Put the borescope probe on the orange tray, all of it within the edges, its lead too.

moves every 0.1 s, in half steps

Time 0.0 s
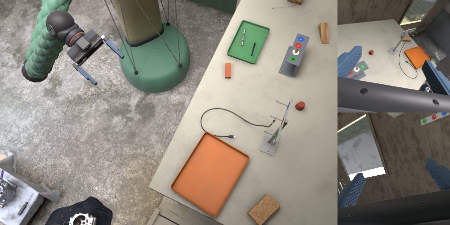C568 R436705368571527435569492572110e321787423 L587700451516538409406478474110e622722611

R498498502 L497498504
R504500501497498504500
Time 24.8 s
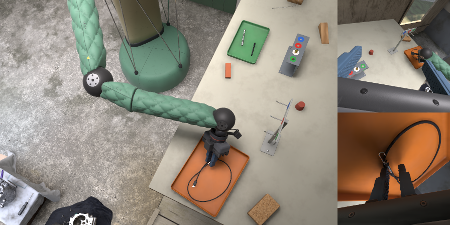C568 R516804312478580444552461424018e408752386 L587700451516538409406477474110e622722611

R498494502
R497482504
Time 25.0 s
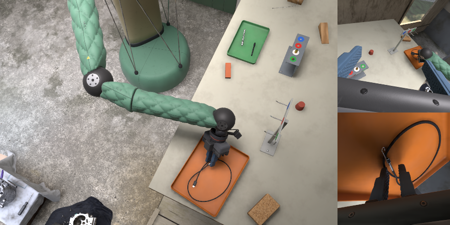C568 R516804313478580444552461424019e408752386 L587700451516538409406477474110e622722611

R499466506500500498506
R502448512
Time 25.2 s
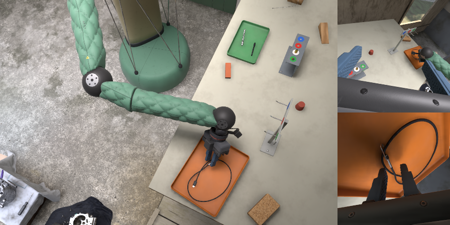C568 R516802313478580444552461424025e408751385 L587700451516538409406477474110e622722611

R503436519500500500517e511466492
R507424530e512456490
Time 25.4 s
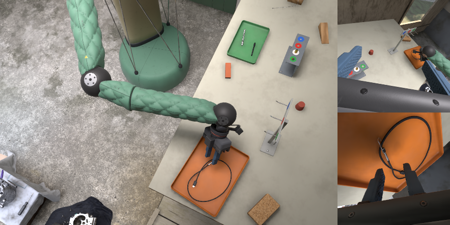C568 R517796314479580444552460424035e407748384 L587700451516538409406477474110e622722611

R512414538500500500519e514448488
R517408547e518450491
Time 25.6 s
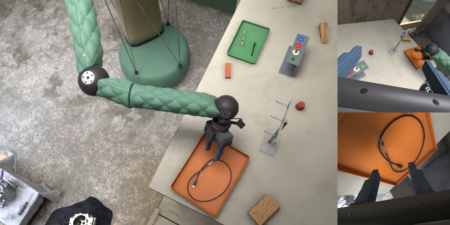C568 R518788318479580443552460425052e407742382 L587700451516538409406477474110e622721611

R516402549500500500513e518444491
R515410547e519448493
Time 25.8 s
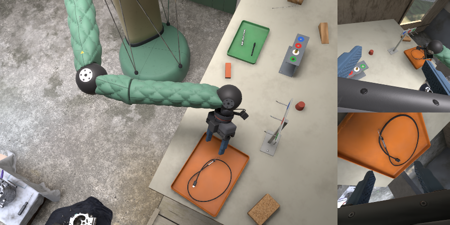C568 R521776324479580443553460425074e407736381 L587700451516538409406477474110e622721611

R512424540500500500506e523460496
R509444530e521462497
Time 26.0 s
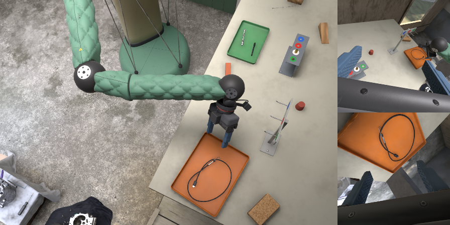C568 R522768328479579443553460425080e408731380 L587700451516538409406477474110e622722611

R505462519e519460497
R501480508e516472499
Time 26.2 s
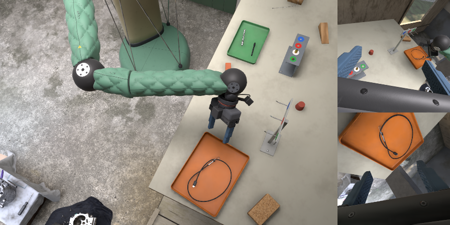C568 R523764331479579443553460425080e409726380 L587700451516538409406477474110e622722611

Re516490501
hold
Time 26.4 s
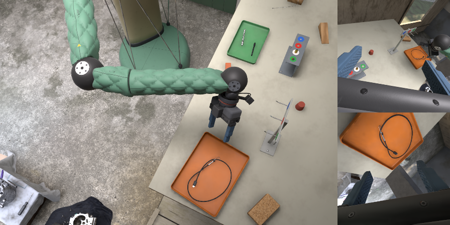C568 R523763331479579443553460425080e409725379 L587700451516538409406477474110e622722611

hold
hold
